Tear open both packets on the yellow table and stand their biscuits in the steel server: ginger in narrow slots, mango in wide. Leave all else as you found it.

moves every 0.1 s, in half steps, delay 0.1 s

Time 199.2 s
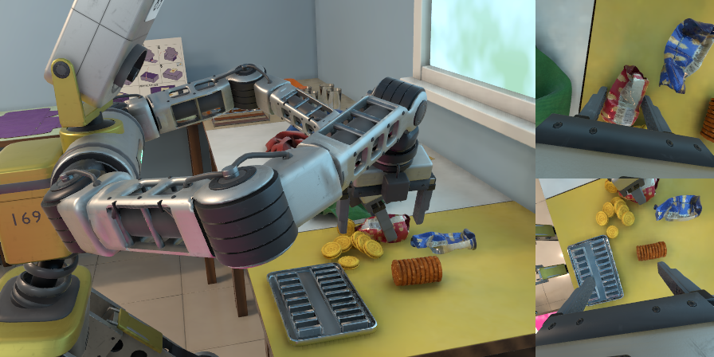C520 R536589446496594534599500512109e490550375 L550619501536593505513501401060e485552552

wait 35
L500500500500500500495
hold
L500500500500500500495
hold
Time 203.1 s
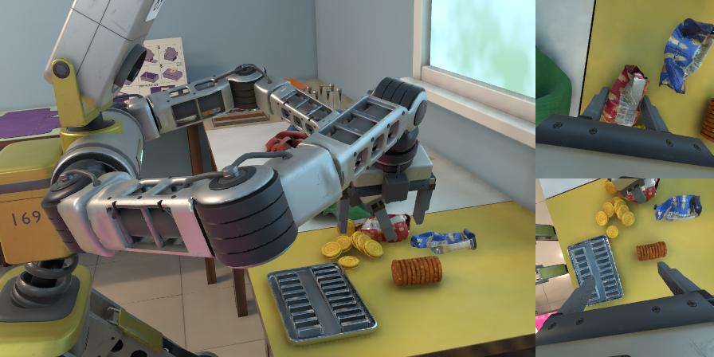C520 R536589446496594534599500512109e490550375 L550619501536593505513501401055e485552552

L500500500500500500495
hold
L500500500500500500495
hold
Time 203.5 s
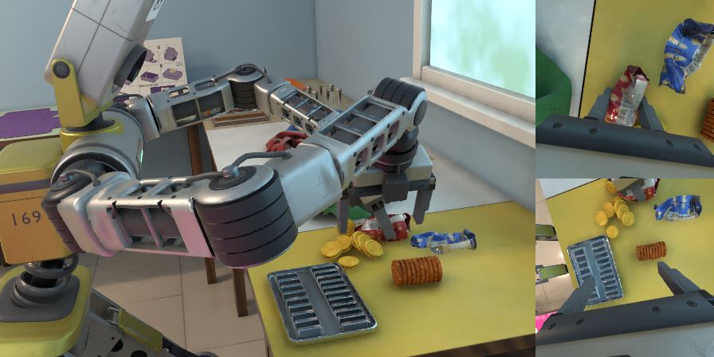C520 R536589446496594534599500512109e490550375 L550619501536593505513501401045e485552552

L500500500500500500495
hold
L500500500500500500495
hold
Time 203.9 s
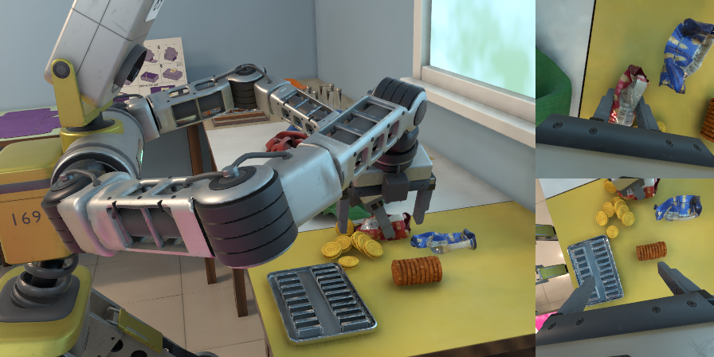C520 R536589446496594534599500512109e490550375 L550619501536593505513501401036e485552552

L500500500500500500497
hold
L500500500500500500495
hold
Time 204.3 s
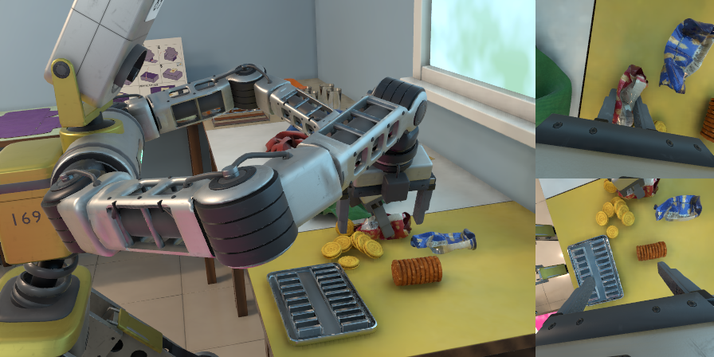C520 R536589446496594534599500512109e490550375 L550619501536593505513501401028e485552552

L500500500500500500495
hold
L500500500500500500497
hold
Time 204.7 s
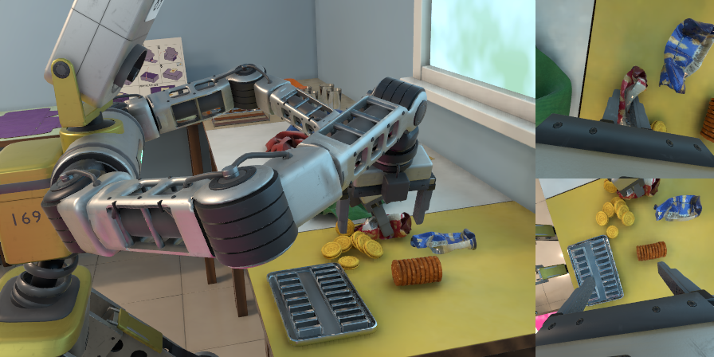C520 R536589446496594534599500512109e490550375 L550619501536593505513501401018e485552552

hold
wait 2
L506498501
L511494502e499494496
L521488505e502492489
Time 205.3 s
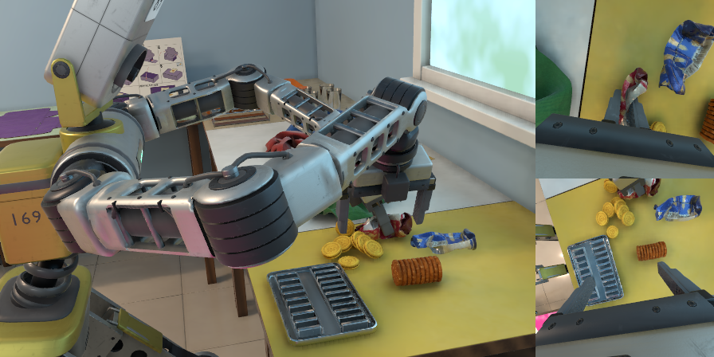C520 R536589446496594534599500512109e490550375 L551619501536593505513501401015e485552552

L533484509
L545488515
L554496519
L557500519
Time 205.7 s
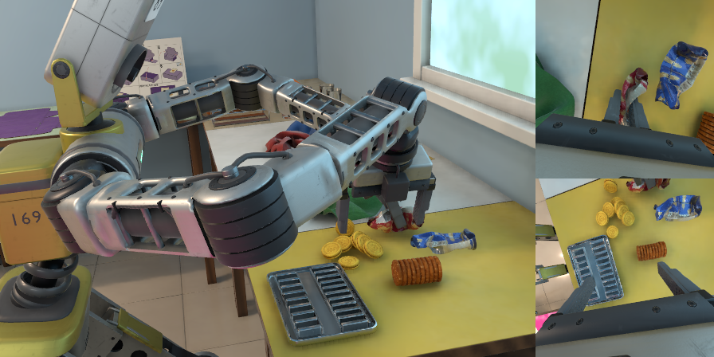C520 R536589446496594534599500512109e490550375 L558617503536593505513501401015e486552549

L555502520
L546508517
L535512512
L522510507
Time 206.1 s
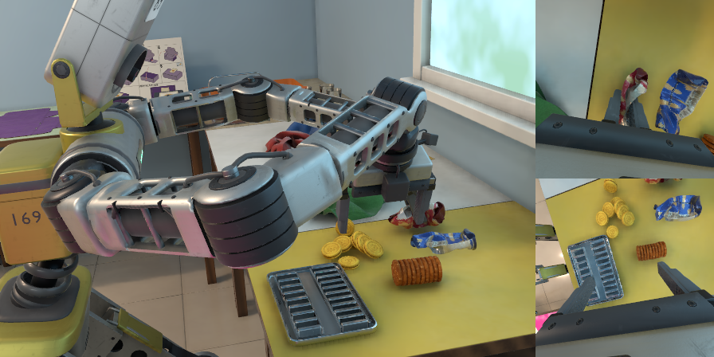C520 R536589446496594534599500512109e490550375 L569618507536593505513501401015e488557543

L512506504
hold
hold
L502500499
hold
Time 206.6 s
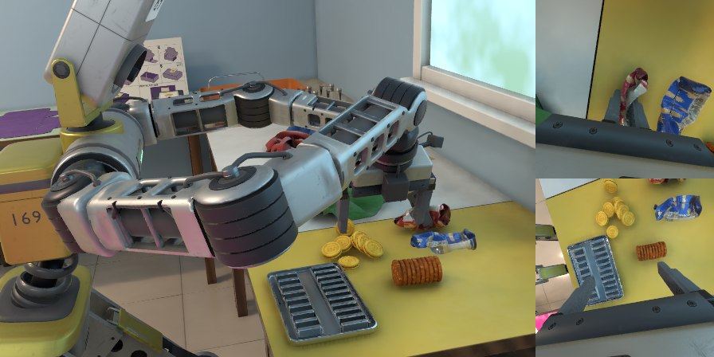C520 R536589446496594534599500512109e490550375 L571619508536593505513501401015e489559540

hold
hold
L500500500500500500530
hold
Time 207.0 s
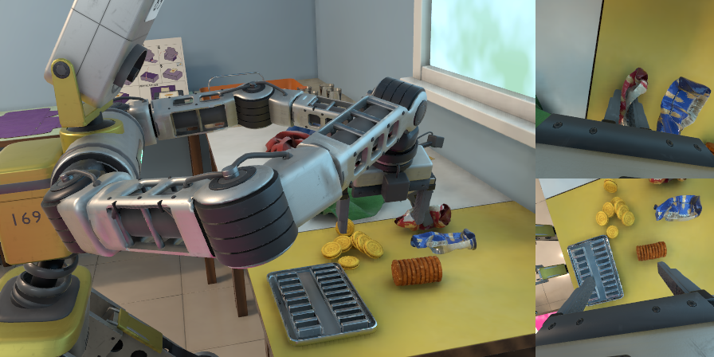C520 R536589446496594534599500512109e490550375 L572619508536593505513501401015e489559540

hold
hold
L500500500500500500540
L500500500500500500540
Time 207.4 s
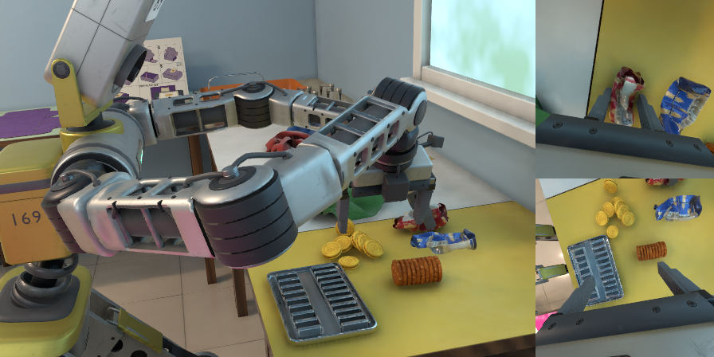C520 R536589446496594534599500512109e490550375 L572619508536593505513501401060e489559540

L500500500500500500511
hold
L500498500
L498490501
